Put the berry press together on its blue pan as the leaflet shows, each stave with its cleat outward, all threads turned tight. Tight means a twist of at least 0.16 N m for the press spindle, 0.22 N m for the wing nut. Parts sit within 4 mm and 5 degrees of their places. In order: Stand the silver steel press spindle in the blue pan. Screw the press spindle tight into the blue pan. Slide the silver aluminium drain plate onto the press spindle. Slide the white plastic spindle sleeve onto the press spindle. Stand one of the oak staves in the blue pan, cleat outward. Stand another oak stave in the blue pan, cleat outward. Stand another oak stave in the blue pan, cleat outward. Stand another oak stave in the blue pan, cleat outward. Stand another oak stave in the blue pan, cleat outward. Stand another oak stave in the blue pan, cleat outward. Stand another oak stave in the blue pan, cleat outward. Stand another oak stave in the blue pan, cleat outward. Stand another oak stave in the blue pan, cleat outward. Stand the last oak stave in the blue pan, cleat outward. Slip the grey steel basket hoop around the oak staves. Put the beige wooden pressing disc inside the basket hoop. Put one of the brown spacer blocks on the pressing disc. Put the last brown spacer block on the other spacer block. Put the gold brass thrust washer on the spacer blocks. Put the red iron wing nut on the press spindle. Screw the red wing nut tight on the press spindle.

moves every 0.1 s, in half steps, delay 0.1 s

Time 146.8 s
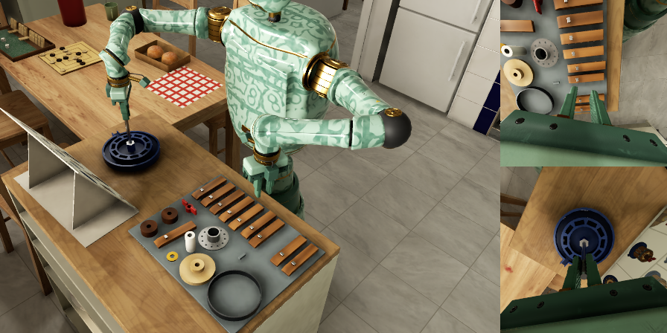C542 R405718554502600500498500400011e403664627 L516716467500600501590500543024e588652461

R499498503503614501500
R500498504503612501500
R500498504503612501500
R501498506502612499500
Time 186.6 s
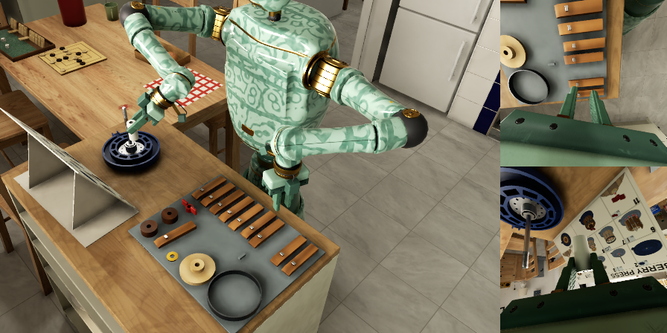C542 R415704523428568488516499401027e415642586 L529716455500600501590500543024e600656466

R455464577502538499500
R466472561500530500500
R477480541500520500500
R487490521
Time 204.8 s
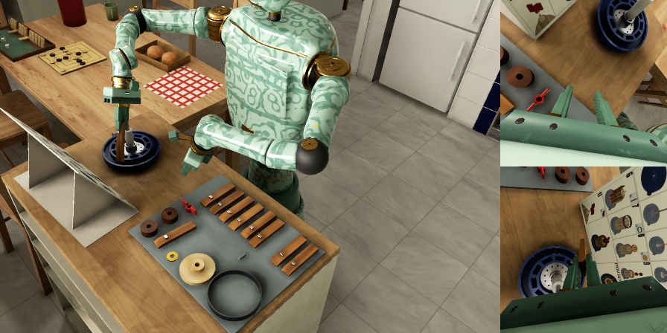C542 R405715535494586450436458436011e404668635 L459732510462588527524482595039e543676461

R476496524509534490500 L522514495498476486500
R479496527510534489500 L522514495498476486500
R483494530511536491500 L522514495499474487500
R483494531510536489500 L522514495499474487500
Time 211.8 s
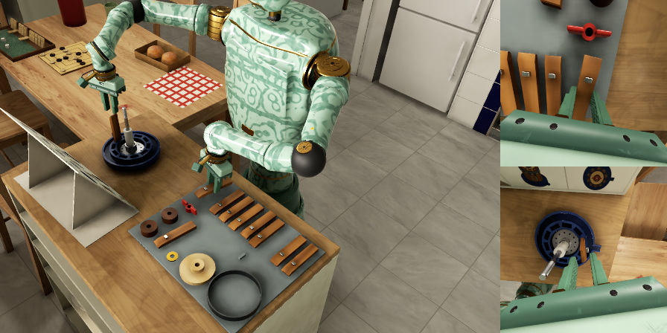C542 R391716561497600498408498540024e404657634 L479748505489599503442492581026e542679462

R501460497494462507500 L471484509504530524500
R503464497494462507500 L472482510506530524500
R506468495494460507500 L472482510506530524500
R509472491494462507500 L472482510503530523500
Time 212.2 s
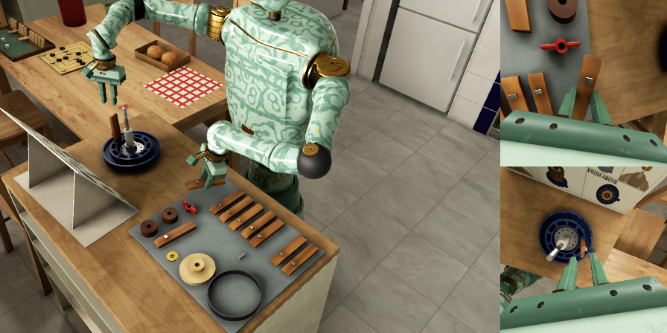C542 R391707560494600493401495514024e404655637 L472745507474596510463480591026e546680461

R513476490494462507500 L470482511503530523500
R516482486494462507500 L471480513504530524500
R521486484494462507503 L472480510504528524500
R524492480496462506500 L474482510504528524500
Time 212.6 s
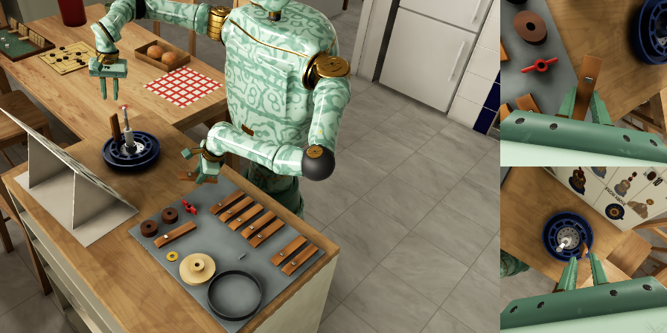C542 R393702558491599486402489486024e405655638 L466741509462590520488474596026e548681461

R528496479496462506500 L473482512506530524500
R531500477494462505500 L473480512506530524500
R533500476494462505500 L474480511504530524500
R533502476494462507500 L474480511504530524500
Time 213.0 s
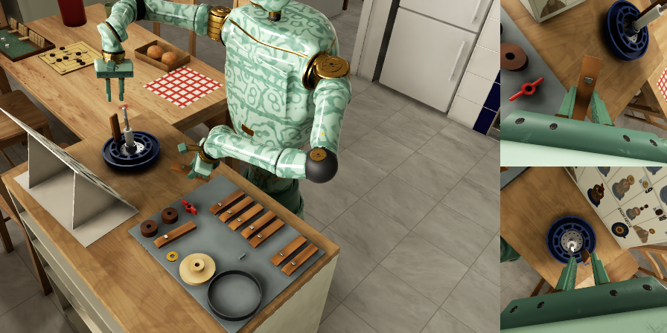C542 R399701554492598480410484460027e404657637 L460738511453582532513470595026e550683461

R532502475494462507500 L474480511503528523500
R534502474494462505500 L475480513503530523500
R533502476494462505500 L475480513504530524500
R533502476494462507500 L475482513506530524500
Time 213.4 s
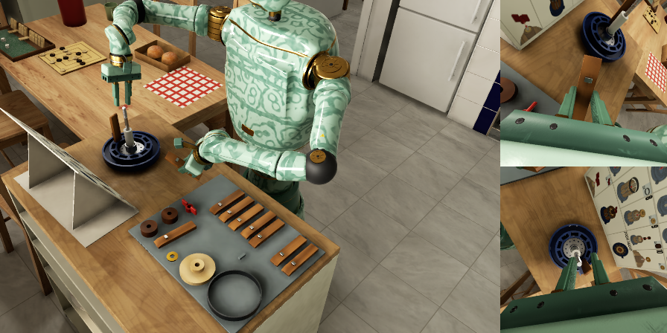C542 R406702549494596474425478438027e404659635 L455734514448573545538472588026e549685462

R535502476494462507500 L474480511506530524500
R535502476494462505500 L477480512504530524500
R535502476494462505503 L477480512504530524500
R533502476494464507500 L479482512503530523500
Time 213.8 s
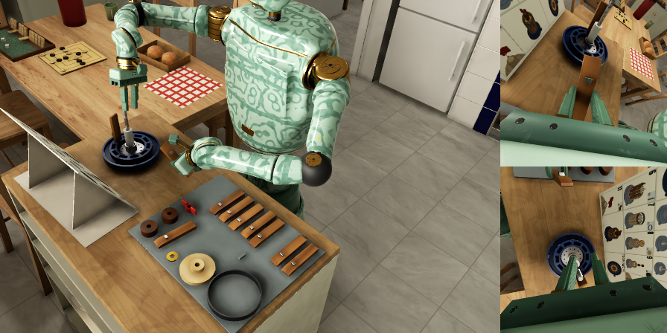C542 R413703544497595469446472420027e403661632 L449730516448562559560477577026e547689464

R533502476494462507500e498506481 L477480512503530523500
R533502476494462507500e498504486 L477480512503528523500
R536502477494462505500 L479482512504528524500
R536502477494462505500 L481480511504528524500
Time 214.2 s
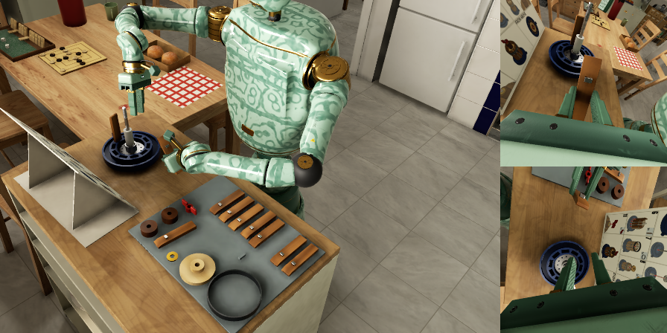C542 R420703539502594465471467410030e403662628 L444726518453552571578486561026e541692467

R536502477494462507500 L483482510505528522500
R536502477494462507500 L484486509503522516500
R536502477494462507500 L490490507501514513500
R534502478494462505500 L495494504501506506500
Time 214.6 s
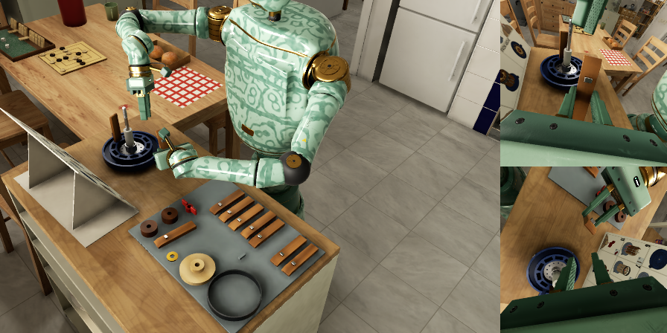C542 R427704534508592462498462407030e403664623 L440723520461543581589497545026e534694471

R534500478494462505500
R534500478494464505500
R532502479494466507500
R526502484495472504500
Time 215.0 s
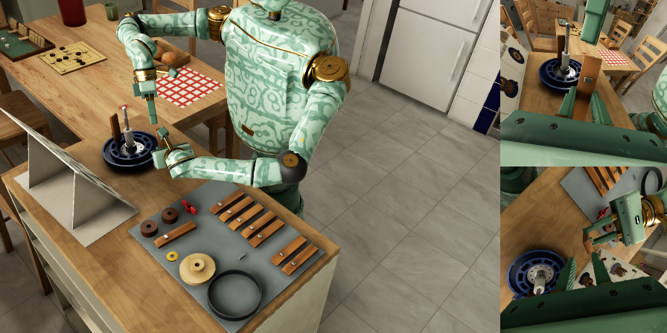C542 R434704529514591461525459412030e403667618 L440722521462542582591500542026e533694471

R519502489497482503500
R509500496498492501500
hold
hold
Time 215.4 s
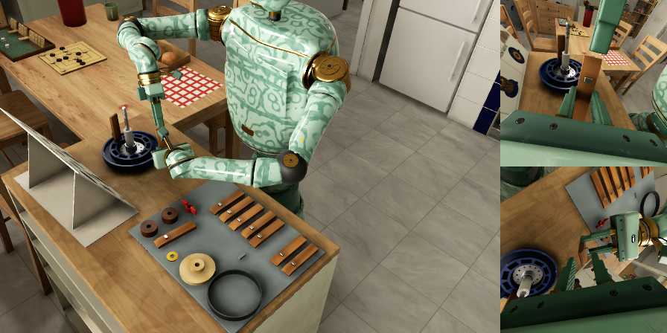C542 R439705527517591462538458418030e403669614 L440722521462542582591500542026e533694471

R502502499500500500494
R504516494
R506532489
R507540486
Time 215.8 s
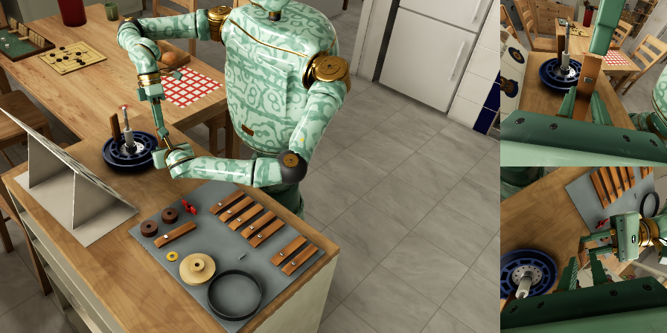C542 R439706526518591462538458418024e403670614 L440722521462542582591500542026e533694471

R507538486
R505522491498500501500
R504508498
hold
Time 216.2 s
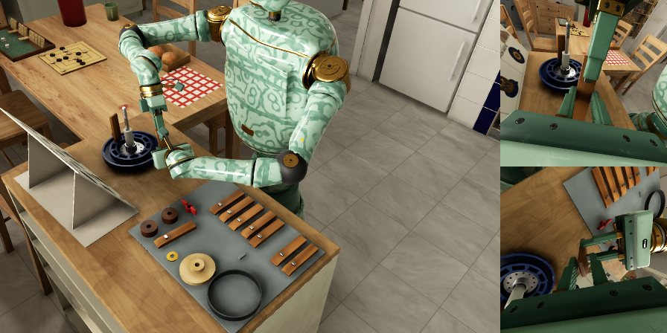C542 R440713523518591462538458418024e404674612 L440722521462542582591500542026e533694471

R501500502500500500476
hold
hold
hold
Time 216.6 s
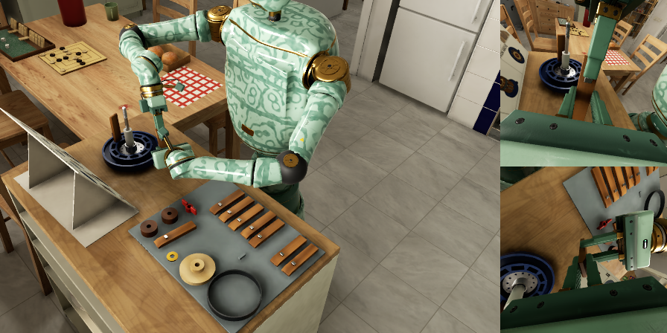C542 R440713523518590461538457418011e404674612 L440722521462542582591499542026e533694471

L500498500500500500513
hold
hold
hold
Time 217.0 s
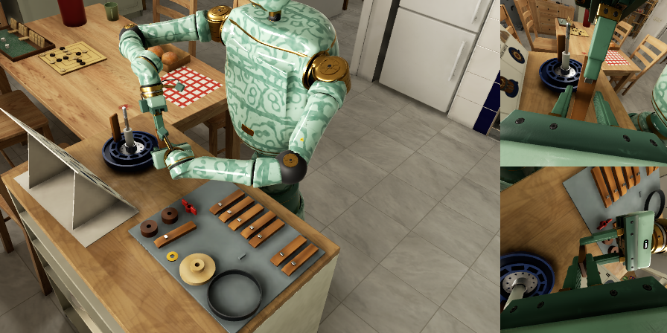C542 R440713523518590461538457418011e404674612 L440722521462542582591499542039e533694471

R501498502 L504498498
R493504514500502500500 L511492484
R483508525502508499500 L517486470499498498500
R473508527505518498500 L522492471499488492500
R466504522507530497500 L524504476497480484500
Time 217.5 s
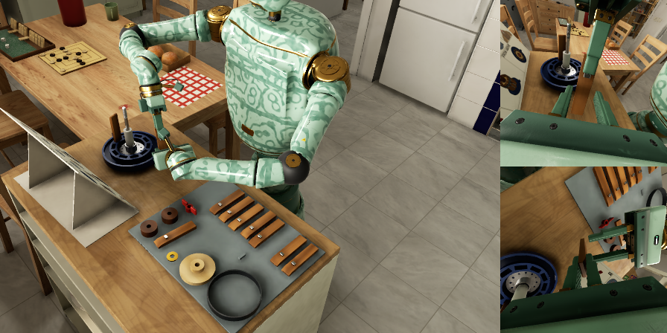C542 R438714526517591461536458417011e404675615 L441721518461542582590499543039e535693470

R463500516509534496500 L528514483496474480500
R462500517508536494500 L527516486495470478500
R460500518508538494500 L527518486496470476500
R462500517507536497500 L527518486496470476500
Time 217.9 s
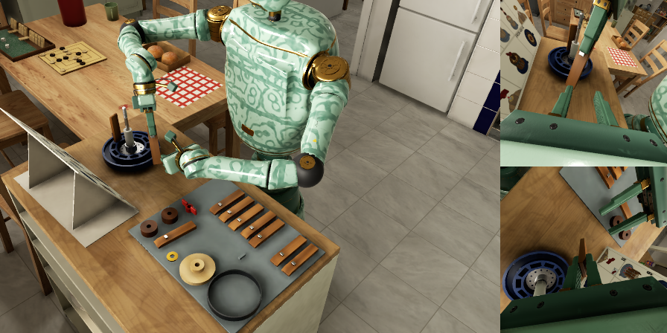C542 R431715530511592463515462409011e403672619 L447723513453550573580489559039e544691466

R462500517509536496500 L527518488496470476500
R462500517509536496500 L527518488497470477500e530474484
R464500518509536496500 L527518488497470477500e524470485
R462500519508536494500 L529518487496470476500
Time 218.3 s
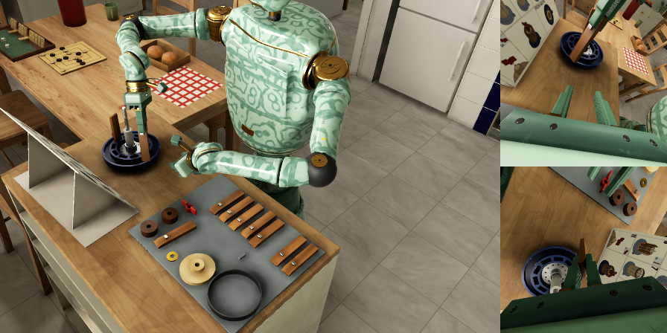C542 R423715533506594466492467406011e403670622 L451726511449559562565480573039e551687462

R462498519508538494500 L529518487496470476500
R462500519509536496500 L529518487497470477500
R464502518509536496500 L529518487496470476500
R463500516507536497500 L531518486496470476500
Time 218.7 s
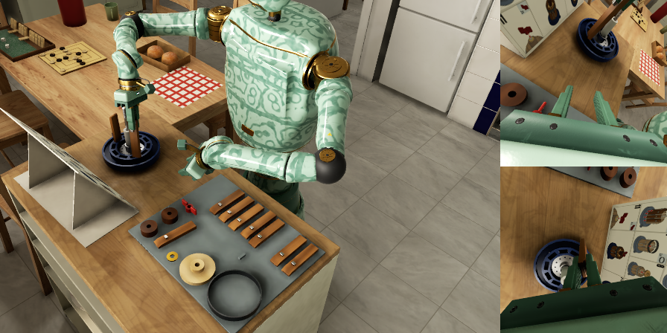C542 R414716537501596472463475411011e403668624 L458731508447570547541472587039e555682460

R462500519507536497500 L529518487496470476500
R462500519508536494500 L531518486496470476500
R464498518508536494500 L532518488494470476500
R464500518509536496500 L532518488495470478500
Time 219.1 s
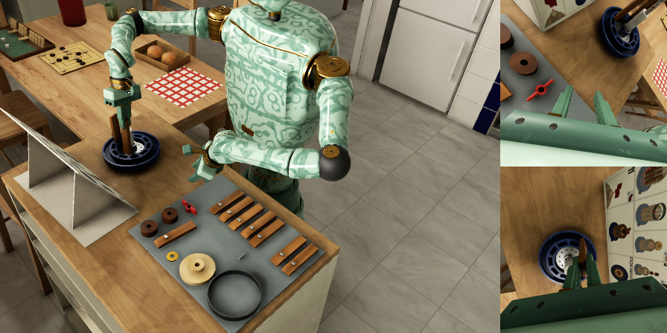C542 R406716540498598478440481422011e403666625 L464735505452581534516470594039e557679459

R465500520509536496500 L532518488496470476500
R464500518509536496500 L532518488496470476497
R464500518509538496500 L532518488496470476500
R464500518509538496500 L534518487496470476500
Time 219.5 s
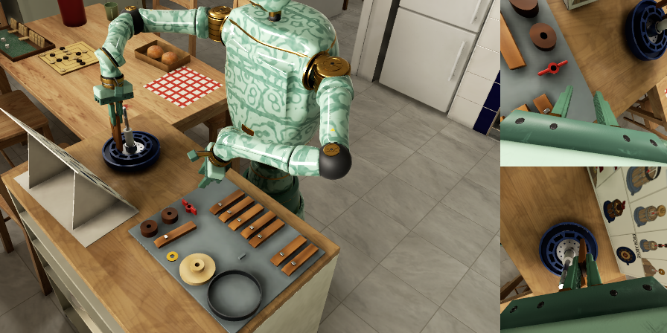C542 R399716544497599485421488440011e403664625 L471738502460589521490473596037e557677459

R465498520506536495500 L534516487496470476500
R465500520506536495500 L535516489497470477500
R465500520509536496500 L535516489496470476500
R466500517509536496500 L533516490494470476500
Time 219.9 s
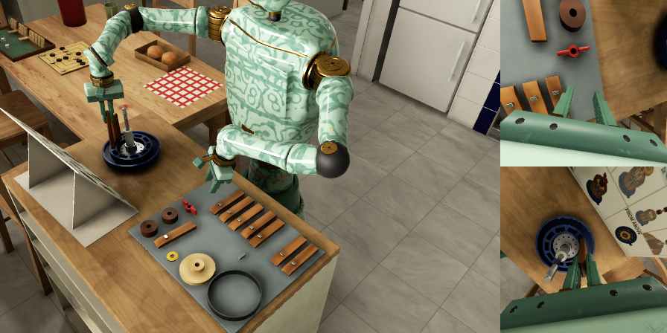C542 R391717548497600492407494463011e403662624 L478742499472595511465479591036e556676459

R468500516509536496500 L533516490494470476500
R474502516506532495500 L535516489496470476500
R495510513505522498500 L535514489497470477500
R517518508 L532514492497474479500
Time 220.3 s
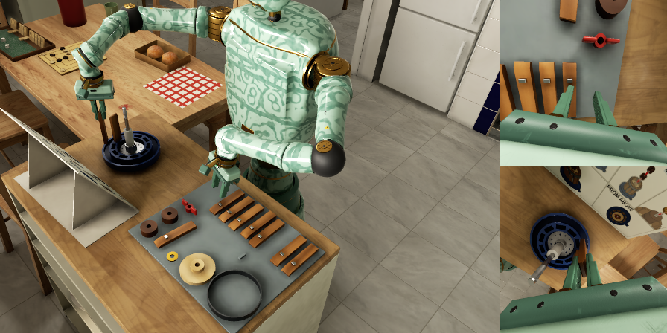C542 R385717551499600498401499485011e403661622 L484745497485599504446488583036e553675459

R519514504 L526512495496478482500
L520508496496484486500
hold
R500500500
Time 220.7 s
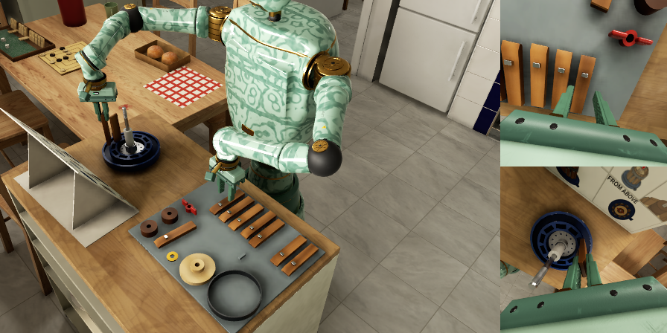C542 R387720552500600500400500491011e403661623 L490748495499600500430500571036e551675459

hold
R500500500500502500500
hold
hold
R503498501
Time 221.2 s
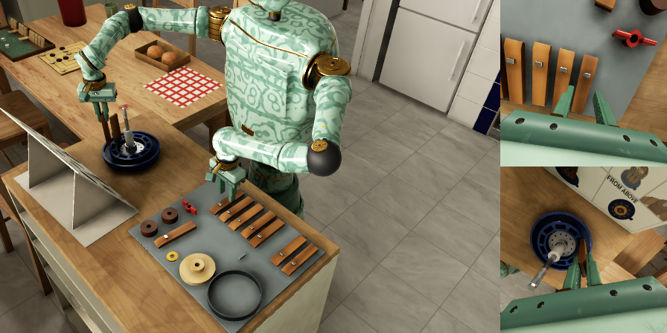C542 R386720552500600500400500492011e403661623 L490748495500600499429500571036e551675459

R507500501 L501502502
R509504500 L501506502502500499500
R509506500 L503508501
R511506500 L503508501
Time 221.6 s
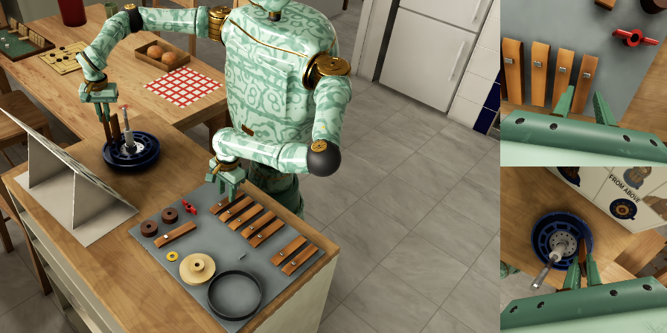C542 R388720552500600500400500492011e403661623 L490749495500600500429500571036e550676459

R512504501 L501508502500502500500
R512504501 L501508502
R507506501 L501508502
R503510501 L501508502
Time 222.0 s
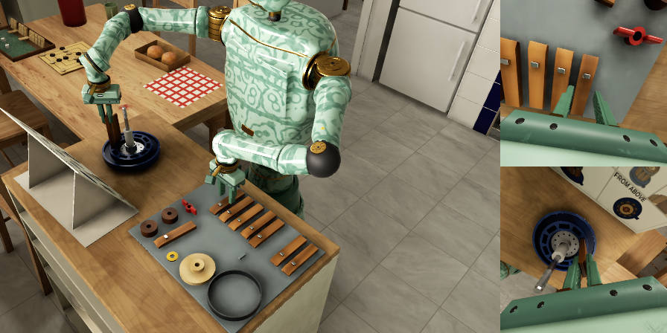C542 R389722552500600500400500492011e403662624 L491751496500600500430500572036e550677460

R500512500 L500508500
R500510500 L500508500
R500510500 L502508499
R501512502 L503508501
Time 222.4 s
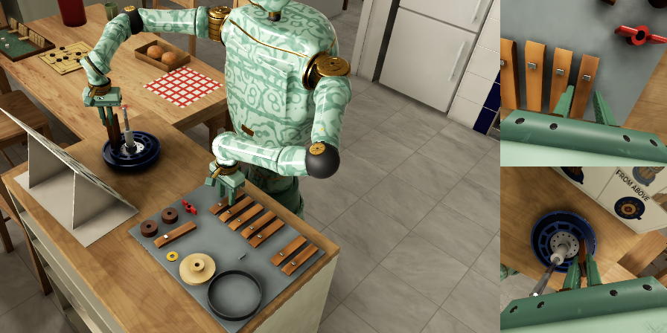C542 R390724552500600500400500492011e403663624 L490753496500600500430500572036e550678460

R501512502 L501506502
R503510501 L500506500
R502510499 L500506500
R502510499500500500500 L502508499
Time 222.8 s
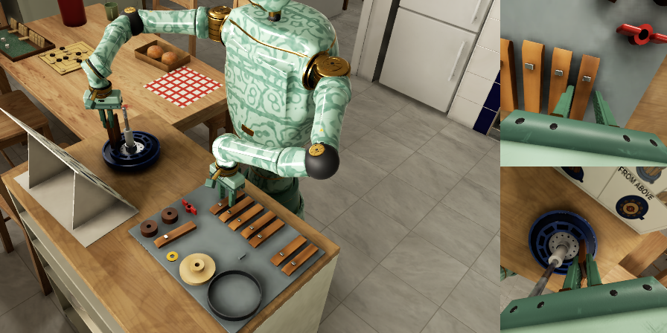C542 R390727552500600500400500492011e403664624 L491754496500600500430500572036e550679460

hold
R501502502
hold
L501500502
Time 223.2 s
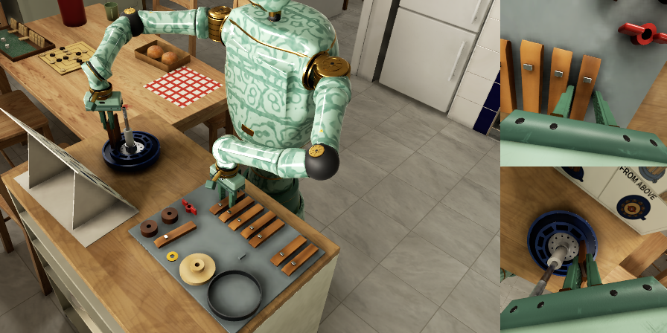C542 R390728552500600500400500492011e403665623 L491755496500600500430500572036e550679460

R500498500500500500513 L501500502500500500463
hold
hold
R503500501
